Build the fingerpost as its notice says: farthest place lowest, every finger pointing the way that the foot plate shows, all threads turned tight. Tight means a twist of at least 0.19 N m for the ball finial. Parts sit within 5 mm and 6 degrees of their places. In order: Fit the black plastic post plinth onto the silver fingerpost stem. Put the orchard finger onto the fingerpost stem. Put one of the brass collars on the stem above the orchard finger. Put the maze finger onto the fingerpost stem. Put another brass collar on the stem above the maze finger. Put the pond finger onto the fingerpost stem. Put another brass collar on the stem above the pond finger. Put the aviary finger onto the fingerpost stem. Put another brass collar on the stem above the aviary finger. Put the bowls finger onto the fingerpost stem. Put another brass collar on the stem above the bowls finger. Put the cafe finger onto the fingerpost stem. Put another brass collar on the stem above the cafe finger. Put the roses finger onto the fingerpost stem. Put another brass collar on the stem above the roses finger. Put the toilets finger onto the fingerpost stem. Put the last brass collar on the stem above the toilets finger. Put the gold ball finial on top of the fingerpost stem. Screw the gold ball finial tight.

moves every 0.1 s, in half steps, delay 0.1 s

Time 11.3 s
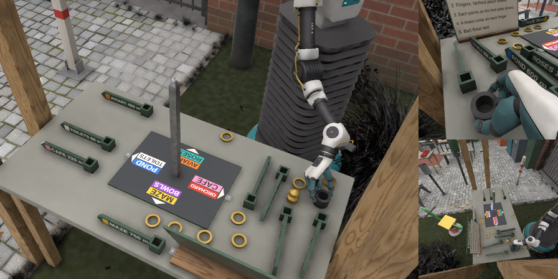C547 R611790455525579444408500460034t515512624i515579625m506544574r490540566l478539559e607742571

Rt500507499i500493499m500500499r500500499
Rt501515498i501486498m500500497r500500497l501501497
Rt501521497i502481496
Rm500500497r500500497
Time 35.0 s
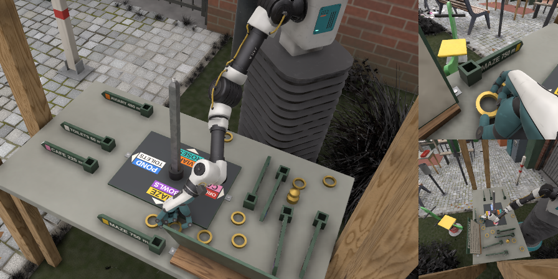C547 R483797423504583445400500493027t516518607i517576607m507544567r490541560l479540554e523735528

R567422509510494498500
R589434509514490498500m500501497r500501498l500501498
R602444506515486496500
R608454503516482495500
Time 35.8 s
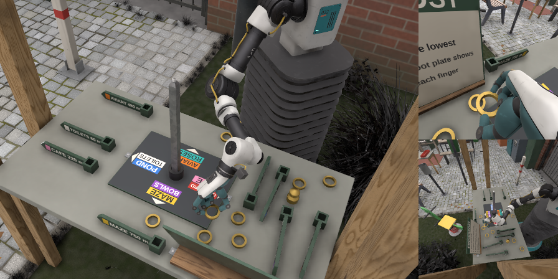C547 R518773424517591463404506471027t516518607i516576608m507545563r490543556l478542551e524736530

R557480484509460496500
R548484484506460496500
R544486484504460496500
R540488487504462496500
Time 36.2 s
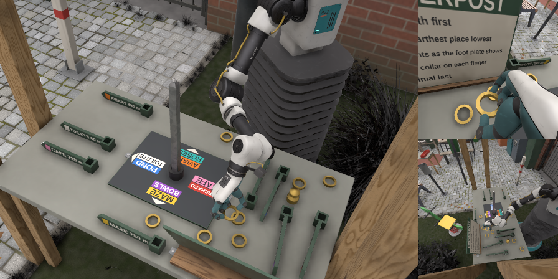C547 R530770421528593475416511447027t516518607i516576608m507545563r490543556l478542551e526735526

R536488487504462497500
R532490489504460497500
R532492494504460497500
R530490497504462497500
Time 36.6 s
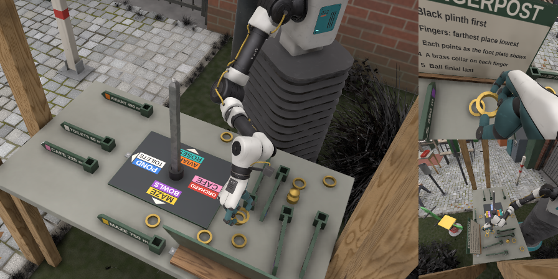C547 R538769419536592487434515426027t516518607i516576608m507545563r490543556l478542551e525733524

R530490499504462497500
R530490504504460497500
R529490510501460498500
R529490514501460498500
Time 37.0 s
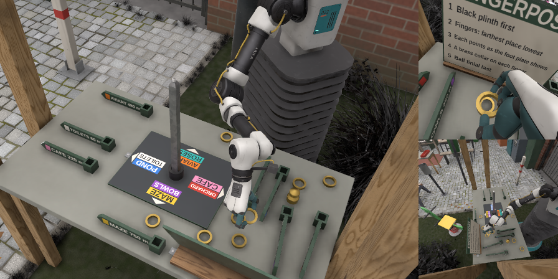C547 R543768419539592498454518413027t516518607i516576608m507545563r490543556l478542551e525732522

R530490521502460496500
R530490526502460496500
R529490532502460496500
R528490538502462496500
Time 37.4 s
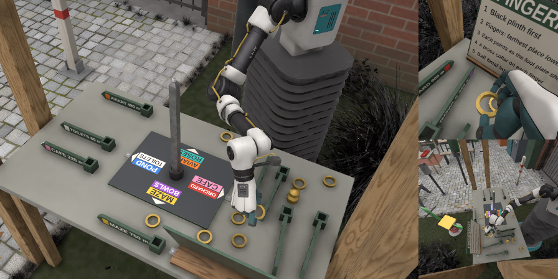C547 R549767423539591512484519403027t516518607i516576608m507545563r490543556l478542551e521729522

R529492546500462496500
R526494551500460496500
R525494553500460496500
R522494555500460496500
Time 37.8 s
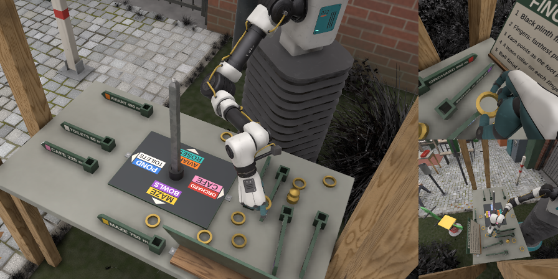C547 R555766433537590523511520403027t516518607i516576608m507545563r490543556l478542551e515727525

R521498562500462496500
R517500564500462496500
R513502569501462494500
R509504572501460494500
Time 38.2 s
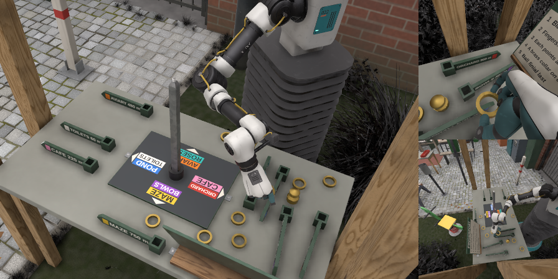C547 R558767445532589532538519409027t516518607i516576608m507545563r490543556l478542551e507722529

R508508573499460493500
R505510574499460493500
R499514573500462491500
R496516576500462491500
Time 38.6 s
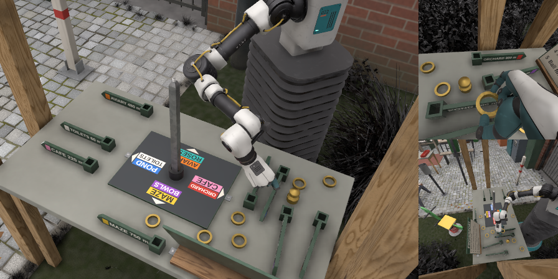C547 R559769460526588539562516423027t516518607i516576608m507545563r490543556l478542551e499714533

R493520577500462491500
R490522578500460491500
R488524577500462491500
R486528578503462490500
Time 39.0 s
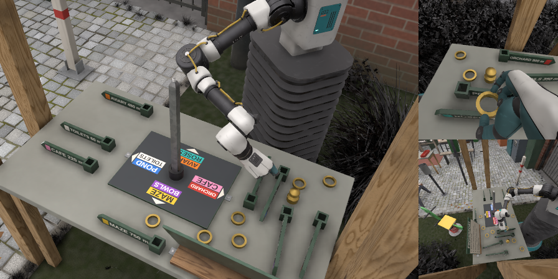C547 R557774476520587546582511443027t516518607i516576608m507545563r490543556l478542551e493707536

R482530581503462490500
R480534580503462490500
R479536579503462490500
R479538579504462491500
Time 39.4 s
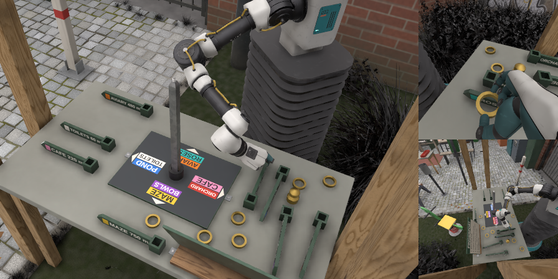C547 R553781492513585551594505467027t516518607i516576608m507545563r490543556l478542551e493708540

R479538568504468493500
R484538555504474493500
R489530535503482495500
R496514516503492499500
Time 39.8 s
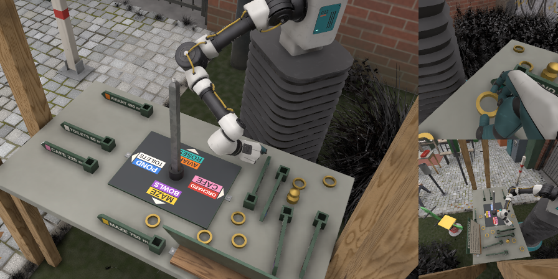C547 R549789505507583555599500487027t516518607i516576608m507545563r490543556l478542551e495715545

hold
hold
hold
hold
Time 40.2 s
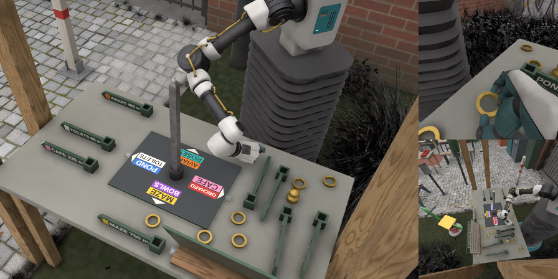C547 R549790506506583556599500489027t516518607i516576608m507545563r490543556l478542551e496716545

hold
R501496498
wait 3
R500510500
R500522500
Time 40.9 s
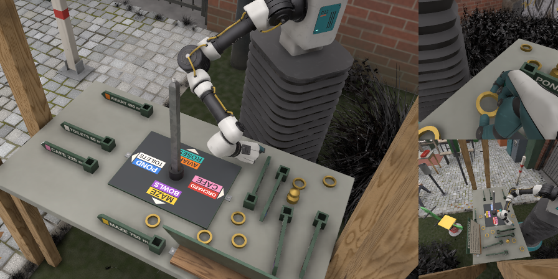C547 R548790506506583556599500489027t516518607i516576608m507545563r490543556l478542551e496717545

R502528501498500499500
R502526501
R502526501
R502526501
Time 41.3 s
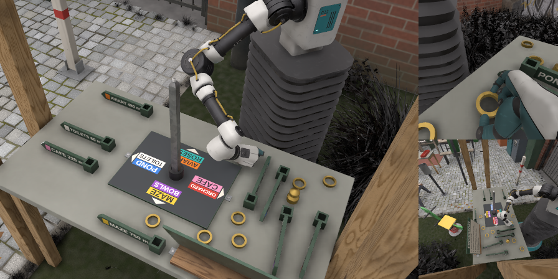C547 R548796506506583556599500489027t516518607i516576608m507545563r490543556l478542551e501723547

R503516499499500502500
hold
hold
hold
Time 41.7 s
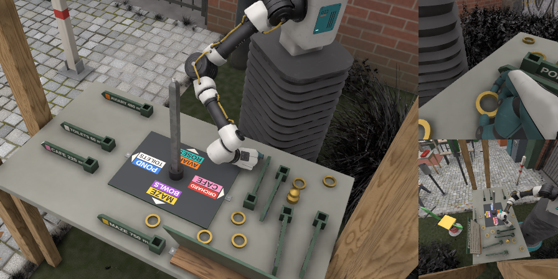C547 R549799506506583555599500489027t517518607i516576607m507545563r490543556l478542551e503725548

Rt500505499i501494498
Rt499500500i500499500
Rt500498500i500502500
Rt499496503i499504504
Rt498493507i499506508m500499503r500499502l500499501
Rt498493507i499507509m500499507r500499504l501497503
R500502504t496493506i498508508m500498507l500499504
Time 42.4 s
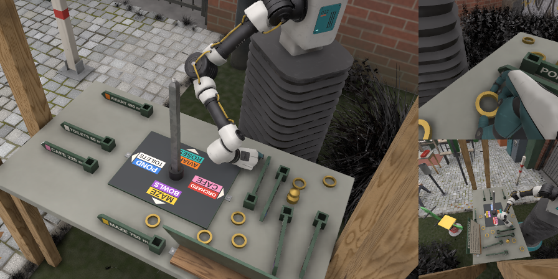C547 R549799505506583555599500489031t517515611i516578612m507544564r490542557l478541551e502725547

Rt496493503i498510505m500500506r500499507l500499503
Rt496492503i498511504m500500505r500499505l501499505
R498508508t495491502i497512503r500499505
R499496502t494491502i497513503r500500502l501500504
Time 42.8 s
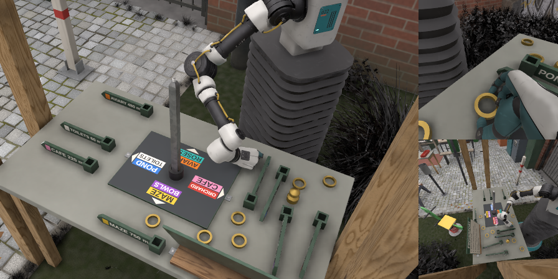C547 R549798505506583555599500489033t517513614i516578615m507543573r490540564l479539557e502724547

R498480490i497514502l500500502
R501460471500502500500t495495500i498511500m500500501
R507436450497506501500t500501499i500499498
R518428433493510501500t503505498i501493497
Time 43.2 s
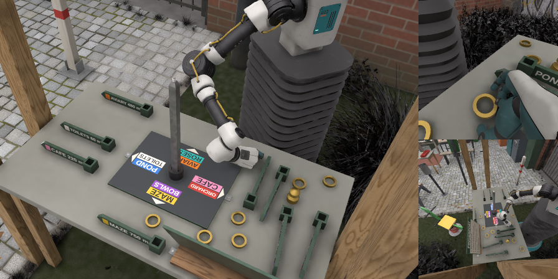C547 R548793502507583555599500488048t511505616i513592617m507543574r490540566l479539559e499719543

R529434420486516502500t504505498i502492498
R535446412484520501500
R540454406481522502500
R545464406481518502500
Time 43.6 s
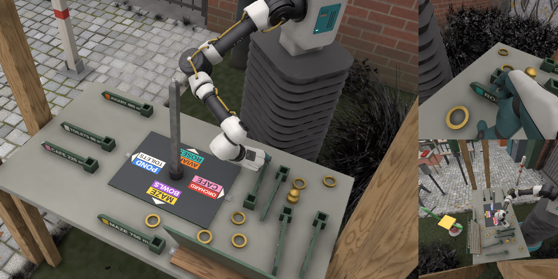C547 R554781485512588546597499477039t515510614i515584615m507543574r490540566l479539559e499716536

R549470406479514503500
R551476407478512504500
R551480407476510504500
R554482406476508504500
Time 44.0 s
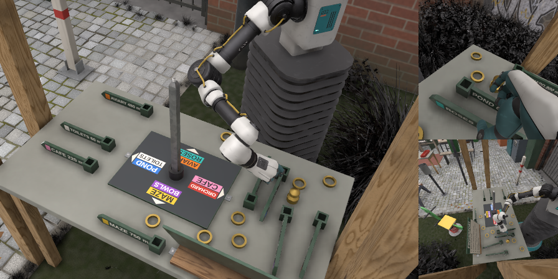C547 R563775465513594531595497467038t515510614i515583615m507543574r490540566l479539559e511726530

R554486404476508504500
R555488407477510502500
R557488408477510502500
R558488411477510502500
